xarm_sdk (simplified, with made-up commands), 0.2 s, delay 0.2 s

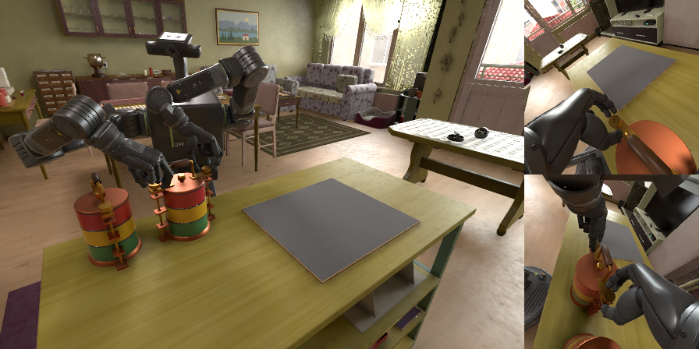R 510 -130 184, -20 5 -98, 21 98 1, 33, tips 15 23 124, 24 71 126, 6 71 125, -10 40 66, -22 39 59. L 446 14 184, 21 0 -98, -1 -100 0, 33, tips 15 -23 124, 24 -71 125, 6 -71 125, -10 -40 66, -21 -39 60. Base. Camera 1186 -70 508, -85 30 -43, 33 94 1
right.set_servo_cartesian([510.2, -130.0, 184.4, 179.7, -11.9, 167.7])
right.set_gripper_position(293)
right.move_thumb(14.8, 23.0, 123.9)
right.move_index(23.7, 70.9, 125.5)
right.move_middle(6.1, 71.3, 125.0)
right.move_ring(-9.9, 40.1, 65.9)
right.move_little(-21.6, 39.1, 59.1)
left.set_servo_cartesian([445.6, 13.9, 184.1, 179.9, -12.1, -0.4])
left.set_gripper_position(290)
left.move_thumb(15.3, -23.0, 123.9)
left.move_index(23.8, -70.8, 125.2)
left.move_middle(6.1, -70.9, 125.1)
left.move_ring(-9.9, -40.1, 65.8)
left.move_little(-21.5, -39.5, 59.5)
base.move(0.0, 0.0, 0.0)

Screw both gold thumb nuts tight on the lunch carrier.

right.set_servo_cartesian([511.6, -130.3, 182.6, 179.8, -12.0, 167.5])
right.set_gripper_position(292)
right.move_thumb(14.9, 22.8, 124.0)
right.move_index(23.7, 70.6, 125.5)
right.move_middle(6.0, 71.3, 124.9)
right.move_ring(-10.0, 40.4, 65.7)
right.move_little(-21.2, 39.0, 58.8)
left.set_servo_cartesian([447.4, 14.0, 182.7, 179.9, -12.0, -0.6])
left.set_gripper_position(288)
left.move_thumb(15.4, -22.9, 123.9)
left.move_index(23.8, -70.2, 125.2)
left.move_middle(6.0, -70.8, 125.1)
left.move_ring(-9.9, -40.2, 66.0)
left.move_little(-21.3, -39.5, 59.5)
